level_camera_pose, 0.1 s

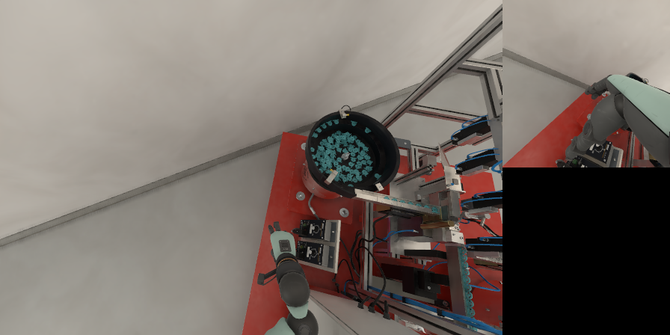R 85 794 12, 0 100 0, -7 0 100, 96, tips 15 -12 123, 26 105 124, 5 106 125, -11 40 72, -27 36 66. Base. Head -4 69. Camera 1293, 0 93 36, 100 0 0
R521699253500600500493500600096t500500500i500500500m500500500r500500500l500500500 B500500500 E500500

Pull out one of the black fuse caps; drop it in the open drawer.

Rr500500495l500501494
